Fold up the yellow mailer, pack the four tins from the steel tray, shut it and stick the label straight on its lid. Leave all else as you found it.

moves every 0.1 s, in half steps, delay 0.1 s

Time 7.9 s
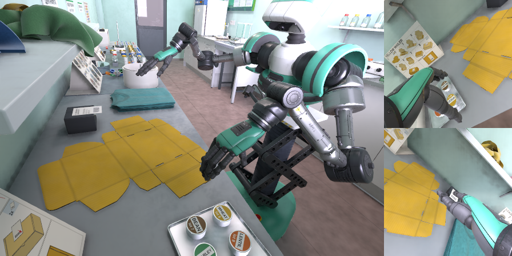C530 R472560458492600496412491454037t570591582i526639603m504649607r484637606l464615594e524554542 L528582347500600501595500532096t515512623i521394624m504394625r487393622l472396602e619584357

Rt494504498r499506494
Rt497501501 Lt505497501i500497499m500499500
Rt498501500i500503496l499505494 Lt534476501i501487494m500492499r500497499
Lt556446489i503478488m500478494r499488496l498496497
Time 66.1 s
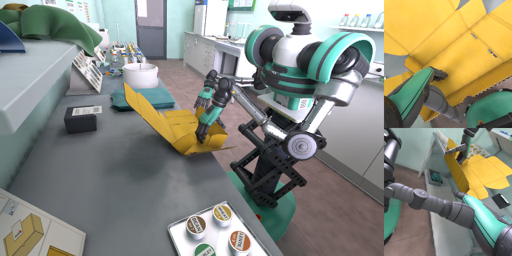C530 R530619511496599486473486405096t622501532i526640602m504653602r482645597l461621588e616581557 L530607429534593513588464532096t515513623i521395625m504396625r487393621l472396602e598588386

L500516500500500498500m500495500
L502516500t499497501m500494500
L502516500m501493500
Lt500496501m501492500
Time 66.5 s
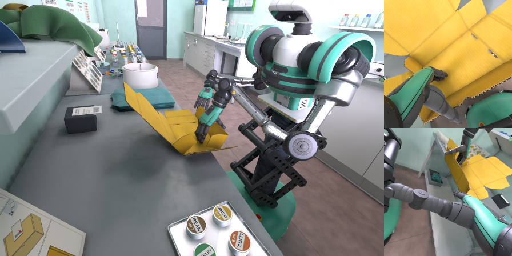C530 R530619511496599486473486405096t622501532i526640601m504653602r482645597l461621588e616580557 L530607429532594512588466532096t515515622i521395625m503397625r487393621l472396602e598588386

L502518498t500495502m501491501
hold
Lt501496501m501489500
L502518500
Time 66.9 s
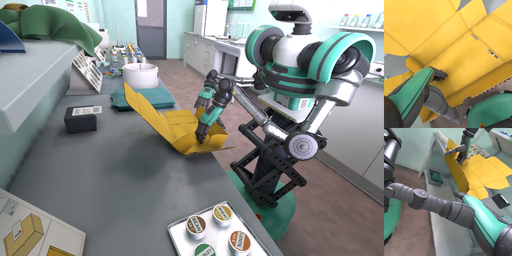C530 R530619511496599486473486405096t622501532i526640601m504653602r482645597l461621588e616580557 L529607429531594512588467533096t515513623i521395625m504398626r487393621l472396602e599589385

R498500496 Lm501488499
R500502482500504500500 Lt500497501m501487499
R500504468500508500500 Lm501486499
R499502474 Lm501485499
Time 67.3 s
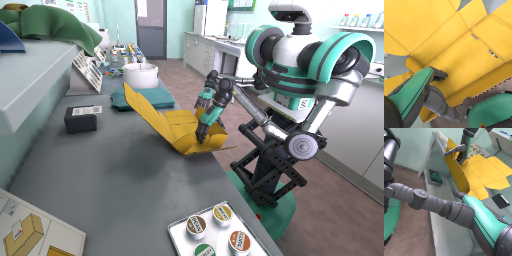C530 R530619508496599486471486405096t622501532i526640601m504653602r482645597l461621588e616581557 L530607429531594512588467533096t515512623i521395625m504397626r487393621l472396602e599589385

R494500485
R473498489502500504500 Lm502484498
R450496484503498508500 Lm502483497
R436492478505494513500 Lt500498500
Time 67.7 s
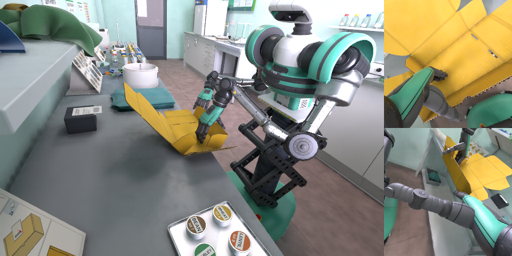C530 R528619505494599487470486406096t622501532i526640601m504653602r482645597l461621587e615582555 L530607429531594512588467533096t515511623i521395625m504397626r487393621l472396602e599589385

R430488475506490515500 Lm502483497
R435484470512482520500 Lm501483497
R442480467513476522500 Lt500502500
R444480463513472522500e425506503 Lt500503500m501482497
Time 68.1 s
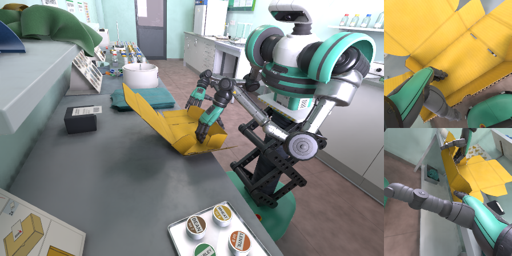C530 R514616500483598492481489402096t622501532i526640601m505652603r482644597l461622587e602585557 L530607429531594511588467533096t515509623i521395625m504395626r487393621l472396602e599589385

R440480463513472522500e422506497 Lm501482496
R439482458512472522500 Lt500501500
R441484457511474524500 L500520498
R457486455509474523500 Lm501482496
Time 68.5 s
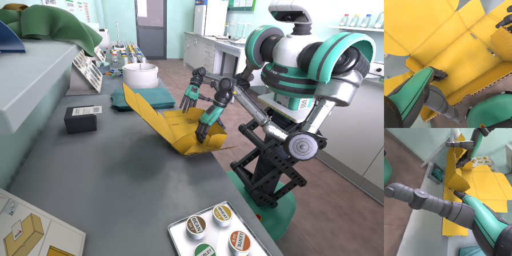C530 R502612492469595496502497400096t622501532i526640601m504652603r482644597l461622587e586586557 L530607429531594511588467533096t515513623i521395625m504395625r487393621l472396602e599589385

R473488454507474525500 Lm502481496
R489490454507474525500
R500492454505474525500
R512498451504474519500 Lm501480495
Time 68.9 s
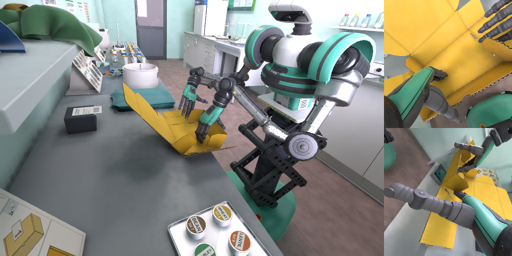C530 R498610483454588495520505402096t622501532i526640601m504653603r482644597l461622587e577585556 L530607429531594511588467533096t515513623i521395625m504395625r487393621l472396602e599589385

R522504454505476513500 Lt501499500
R529508463503480506500
R529512475500484502500 Lm501480495
R520510488 Lt499501500m501479495
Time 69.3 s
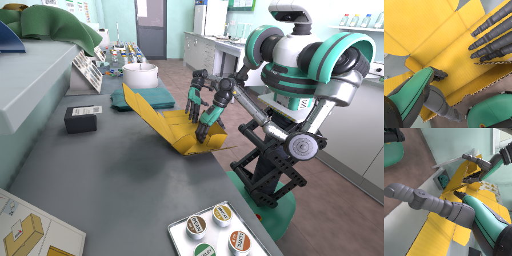C530 R502610475447584489534509406096t622501532i526640602m504653603r482644597l461622587e576585555 L530607429531594511588467533096t516511623i521395625m504395625r487393621l472396602e599589385

hold
R498502500500500500500
hold
Lm501479495
hold
Lt500499500
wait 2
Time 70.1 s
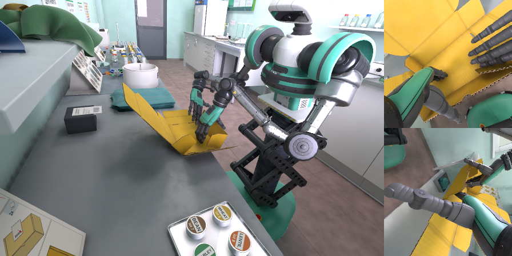C530 R504611474447584487536509407096t622501532i525640601m504653603r482644597l461622587e577585556 L530607429531594512588467533096t515513623i521395625m504394625r487393621l472396602e599589385

R498502498
hold
hold
Lm501479496
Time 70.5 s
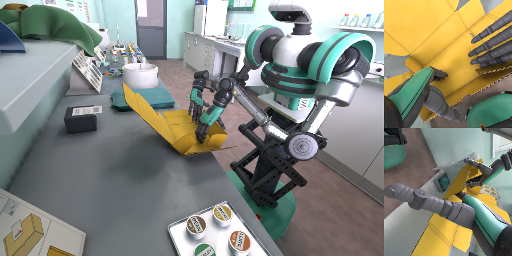C530 R505611474447584487536509407096t622501532i525640601m504653603r482644597l461622587e577585556 L530607429531594512588467533096t515512623i521395625m504395625r487393621l472396602e599589385

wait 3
R494502497
R492504497 Lm501479495
Re501504492
hold
hold
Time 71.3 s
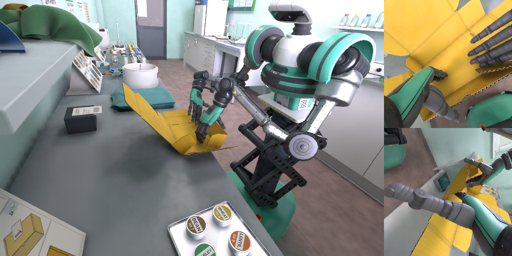C530 R504611474448584487536509407096t622501532i525640601m504653603r482644597l461622587e577586555 L530607429531594511589467533096t515512623i521395625m504395625r487393621l472396602e599589385

Lm501478494
R496502500
R485496508502508498500
R472490519503518494500
R466490528503524492500
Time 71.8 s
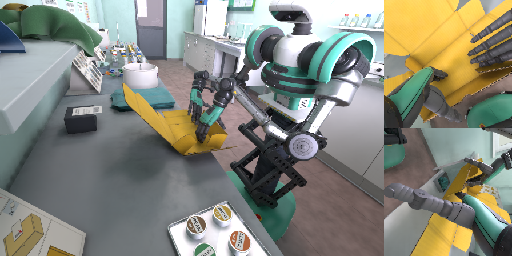C530 R503611474448584489535509407096t622501532i525641601m504653603r482645597l461622587e577586555 L530607429531594511588467533096t515512623i521395625m504394625r487393621l472396602e599589385

R470494535501522488500
R475500543500518484500
R476502547498516482500
R486508549496512479500 Lm501478494
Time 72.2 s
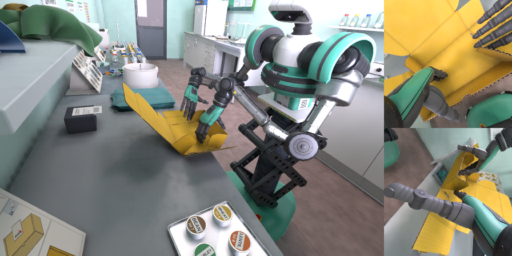C530 R498609482453588497521508402096t622501532i526641601m504653603r482645597l461622587e575585555 L530607429531594512589467533096t515512623i521395625m504394625r487393621l472396602e599589385

R494514546494510479500
R495518540494508479500
R490516535494506479500e496500500
R463516542493504477500m501500500e473498493
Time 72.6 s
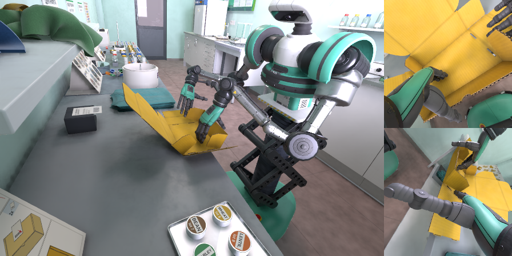C530 R497611491466594497514501401096t622501532i526641600m503653602r482645597l461622587e576584557 L530607429531594512588467533096t515512623i521395625m504394625r487393621l472396602e599589385

R435518551491504475500e445492487
R410520548491504475500e420484478
R401520534491502475500e406480464
R402518508493502477500
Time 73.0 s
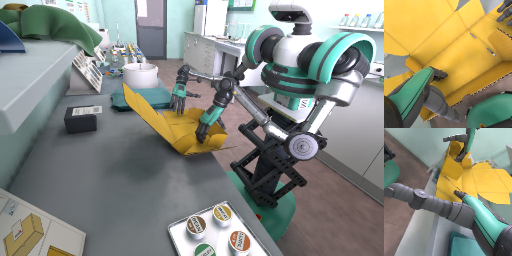C530 R487615501482598491511493401096t622501532i526641600m504653602r482645597l461622587e566582555 L530607429531594511588467533096t515512623i521395625m504394625r487393621l472396602e599589385

R407518485494504479500 Lm500478495
R407520467496504481500
R410520461498504486500
R437516468499502492500
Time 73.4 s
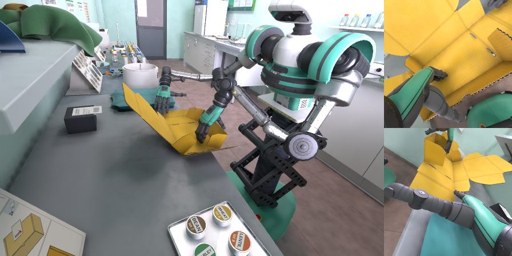C530 R469618499498599486508486401096t622501532i526641600m504653602r482645597l461622587e545576542 L530607430531594511589467533096t515512623i521395625m504394625r487393621l472396602e599589385

R471510476
R496510465502496500500 Lm501478494
R507510444502494500500 L500518498
R506508450502494500500 Lm501478494
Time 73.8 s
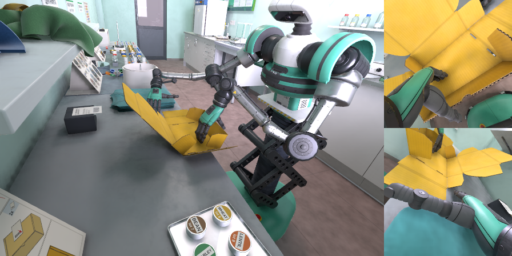C530 R461620493502599486508486401096t622501532i526641600m504653602r482645597l461622587e536571533 L530607430531594511589467533096t515512623i521395625m504394625r487393621l472396602e599589385

R505504476500496502500
R518496500500494500500
R535490508500490500500
R542482503502488500500
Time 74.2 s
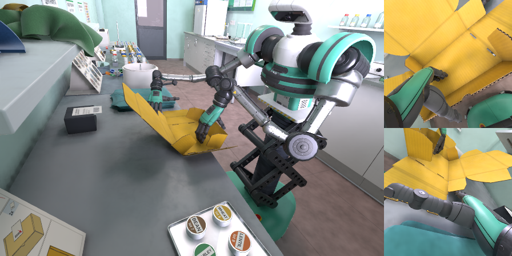C530 R464620487501599486512486402096t622501532i526641600m504653602r482645597l461622587e537573532 L530607429531594512588467533096t515512623i521395625m504394625r487393621l472396602e599589385

R541476495504488500500
R542470487510492499500 Lm501479495
R548466484514496500500
R556466485514504502500
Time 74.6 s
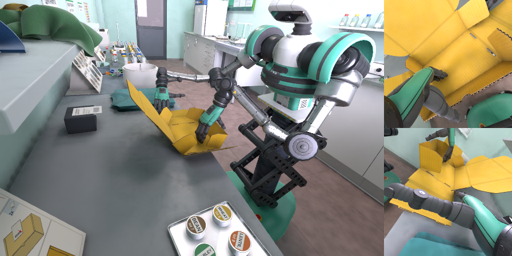C530 R473615487501599490519490402096t622501532i525641600m504653602r482645597l461622587e543576537 L530607430531594512588467533096t515512623i521395625m504394625r487393621l472396602e599589385

R560470489512510501500
R556478483512516499500
R550482474514522500500
R541488465512528499500
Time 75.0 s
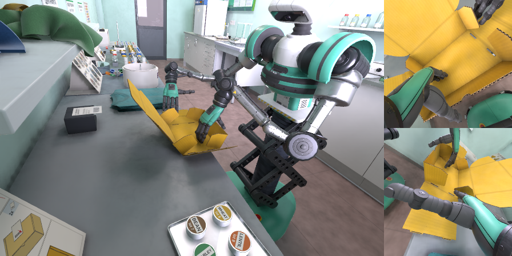C530 R485608485499600500512500401096t622501532i526641600m503652603r482645597l461622587e550580543 L530607430531594512588467533096t515512623i521395625m504393625r487393621l472396602e599589385

R533494462510530499500
R529498461510530497500
R527500461508532497500
R523504462508532499500 Lm502480495
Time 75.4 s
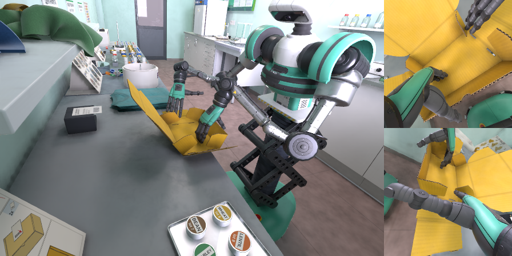C530 R493606478501600508492508401096t622501532i526641600m504652603r482645597l461622587e555583544 L530607430531594512588467533096t515512623i521395625m504393625r487393621l472396602e599589385

R519506462506530499500
R515508461506530497500
R513508461506530497500
R509510463506528497500
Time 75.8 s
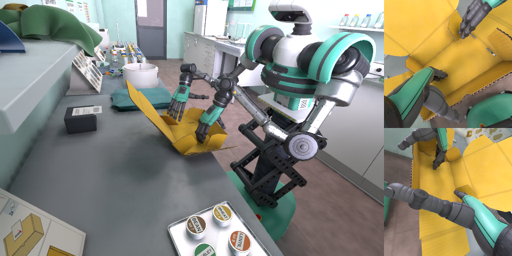C530 R498607471504599513470513406096t622501532i526642600m504653603r482645597l461622587e557585541 L530607429531594512588467533096t515512623i521395625m504393625r487393621l472396602e599589385

R504512464504526498500 Lm501480495
R501510476502518498500
hold
R496502498
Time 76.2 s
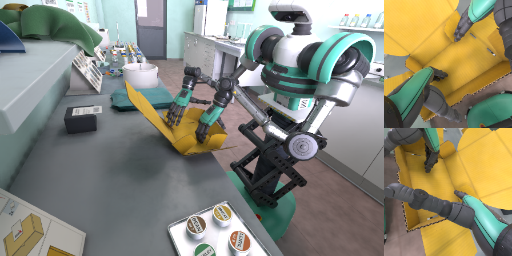C530 R500608464508599515454517413096t622501532i526642600m504653602r482645597l461622587e558588536 L530607429531594512588467533096t515512623i521395625m504393625r487393621l472396602e599589385

hold
hold
Lt502492502m501488498
Lt503484503
Lt501487503
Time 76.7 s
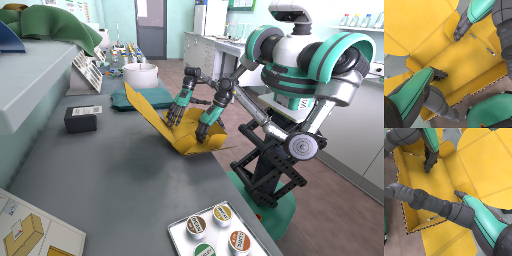C530 R500608464508599515453517413096t622501532i526642600m504653602r482645597l461622587e558588536 L530607429531594512588467533096t516508624i521395625m504394625r487393621l472396602e599589385

Lt501485502
Lt500484501
Lt500485501
Lt500490500m500492499
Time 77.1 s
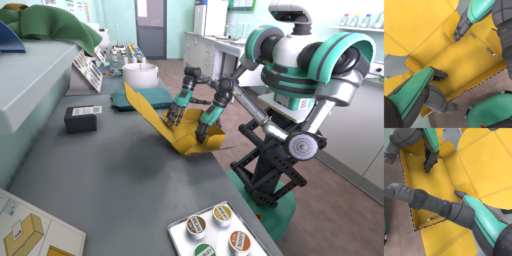C530 R500608464508599515453517413096t622501532i526642600m504653602r482645597l461622587e558588536 L530607429531594512588467533081t517491626i521395625m504394625r487393621l472396602e599589385

Lt500492500
Lt501492499
hold
hold
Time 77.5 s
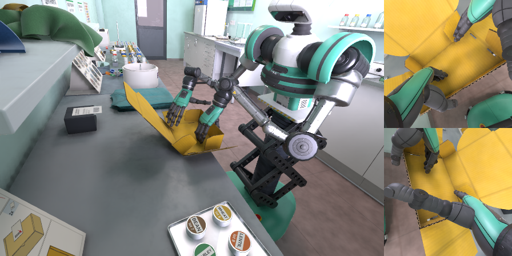C530 R500609464508599515453517413096t622501532i526642600m504653602r482645597l461622587e558588536 L529607429531594512588467533071t517481626i521395625m504395625r487393621l472396602e599589385

hold
R501490522502492500500
R502476547502484500500
R494474566500478500500
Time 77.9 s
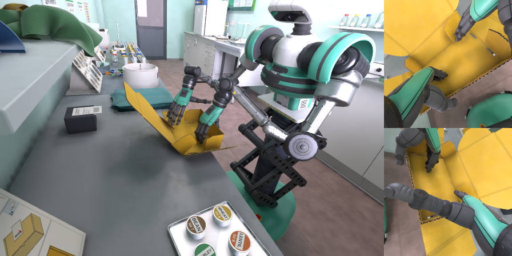C530 R501607467507599515456517412096t622501532i526642600m504653602r482645597l461622587e558587537 L529607429531594512589467533069t518480625i521395625m504395625r487393621l472396602e599589385

R482482568500474498500e498482536
R470492567500474498500
R462498562500476498500 Lt500498500
R461504556502478498500 Lt500495499
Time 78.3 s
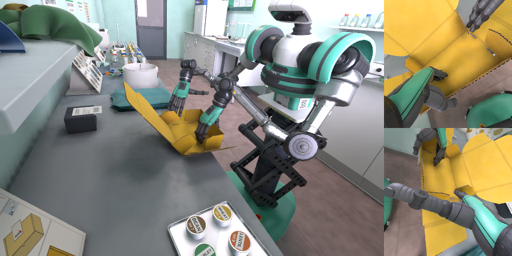C530 R497604480504599516473517405096t622501532i526642600m504653602r482645597l461622587e557584545 L529607429531594512589467533069t518479625i521395625m504395625r487393621l472396602e599589385

R462504548498480500500 Lt500492499
R468492545486480502500 Lt500491498
R475478543473480505500 Lt500491499m500495500
R484476536467482504500 Lt501492498
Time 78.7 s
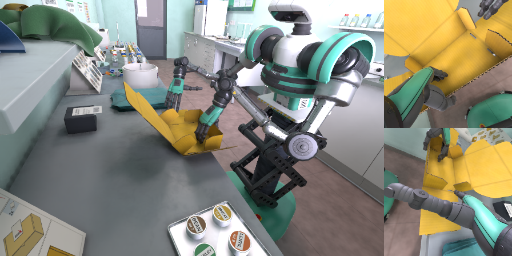C530 R490602490501599510487510401096t622501532i526642600m504653602r482645597l461622587e555580549 L529607429531594512589467533061t518472624i521395625m504395625r487393621l472396602e599589385

R489482525468486502500
R492492513480492500500
R496498503490494499500
R496502498494494499500
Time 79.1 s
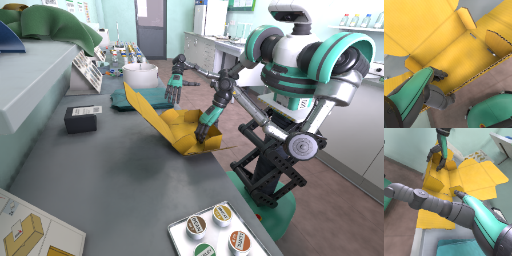C530 R488599494499600491496491400096t622501532i526642600m504653602r482645597l461622587e558580552 L529607429531594512589467533057t518468623i521395625m504395624r487393621l472396602e599589385

R497502494488492499500
R497502473478482495500
R498504451468474494500
R501508426468472496500
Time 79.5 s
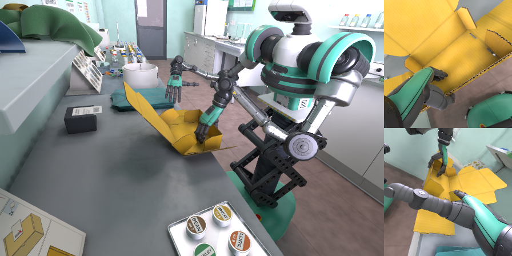C530 R488599491502598480505480402096t622501532i526642600m504653602r482645597l461622587e557581550 L529607429531594512589467533057t518468623i521395625m504395624r487393621l472396602e599589385

R505512410472474497500
R508514404478478497500
R509514406482482496500
R509514408486486496500
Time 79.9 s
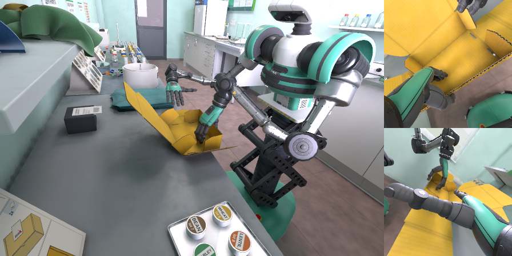C530 R490601472510592463521462410096t622501532i526642600m504653602r482645597l461622587e553584539 L529607429531594512589467533057t518468623i521395625m504395624r487393621l472396602e599589385

R509514412488488499500
R510516415490488499500
R509514423492490499500
R506510450494494499500
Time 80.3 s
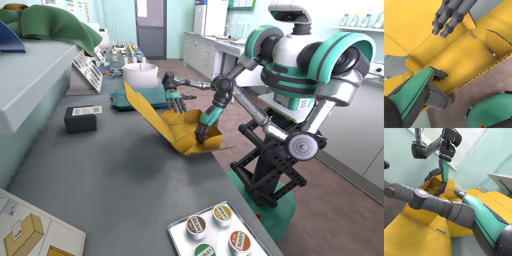C530 R493604454515589457529454416096t622501532i526642600m504653602r482645597l461622587e549585528 L529607429531594512589467533057t518468623i521395625m504395624r487393621l472396602e599589385

hold
hold
hold
hold
